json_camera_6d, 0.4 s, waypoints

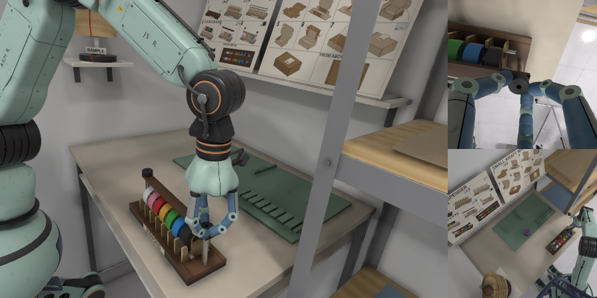R -29 147 520, -7 93 37, 33 37 -87, 20, tips 0 -22 146, 4 15 142, -10 14 145. Base. Camera 450, 8 -92 -37
{"arm": {"position": [-0.029, 0.147, 0.520], "rotation": [0.940, -0.060, 0.335, 0.332, 0.374, -0.866], "gripper": 0.020, "thumb": [0.000, -0.022, 0.146], "index": [0.004, 0.015, 0.142], "middle": [-0.010, 0.014, 0.145]}, "base": [0.000, 0.000, 0.000]}

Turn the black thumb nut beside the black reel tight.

{"arm": {"position": [-0.030, 0.146, 0.521], "rotation": [0.941, -0.058, 0.334, 0.331, 0.373, -0.867], "gripper": 0.030, "thumb": [0.000, -0.027, 0.146], "index": [0.008, 0.019, 0.142], "middle": [-0.015, 0.017, 0.145]}, "base": [0.000, 0.000, 0.000]}
